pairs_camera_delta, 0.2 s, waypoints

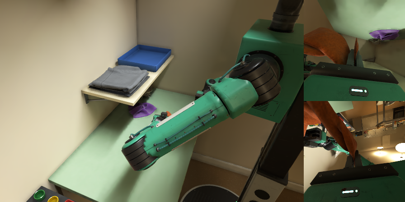R 263 45 1059, -43 64 -64, 90 25 -35, 5. L 88 97 1199, 24 -13 96, -97 -13 22, 4. Base. Camera 953, 2 -83 -56

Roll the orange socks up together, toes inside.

R: position x=-2 y=+28 z=+21 rotation rx=+3.3 ry=+1.0 rz=-1.2 grip=-1 | L: position x=+8 y=-7 z=-9 rotation rx=-0.2 ry=+1.5 rz=-8.3 grip=-1 | base forward=+0 left=+0 turn_left=+0.0
